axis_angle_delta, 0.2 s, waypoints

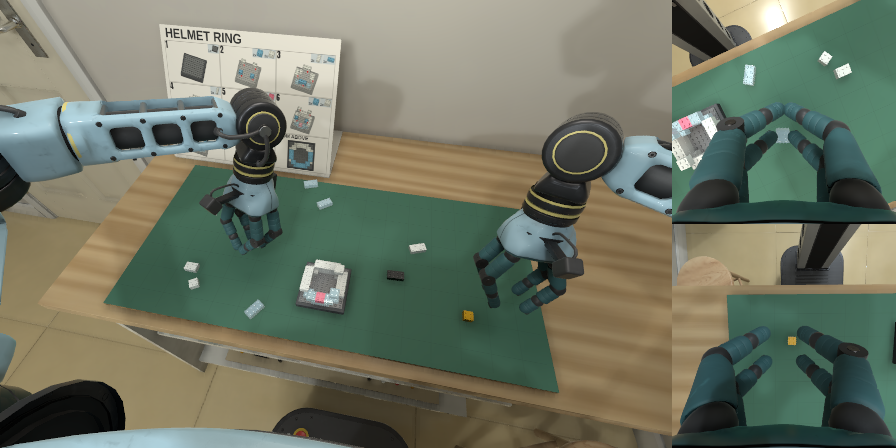R 353 -203 931, -37 1 -93, 1 100 1, 27, tips 19 -22 131, 19 21 131, -19 22 131, -19 -22 131. L 394 218 898, -33 16 -93, 42 91 1, 0, tips 19 7 130, 19 -7 130, -19 -15 131, -19 12 132. Base. Head 10 53. Camera 126 13 1354, 58 10 -80, 17 -98 0

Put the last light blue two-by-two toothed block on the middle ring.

right position: 0.0 0.1 0.0; rotation: -0.96 -0.17 0.21 0.5; gripper: 2.7; thumb: 0.0 0.0 0.0; index: 0.0 0.0 0.0; middle: 0.0 0.1 0.0; ring: 0.0 0.0 0.0
left position: -3.9 -6.8 0.0; rotation: -0.04 0.07 1.00 14.5; thumb: 0.0 -0.2 -0.1; index: 0.0 0.3 -0.2; middle: 0.0 0.7 -0.2; ring: 0.0 -0.7 -0.4
base: 0.0 0.0 0.0
head: 0.1 0.0
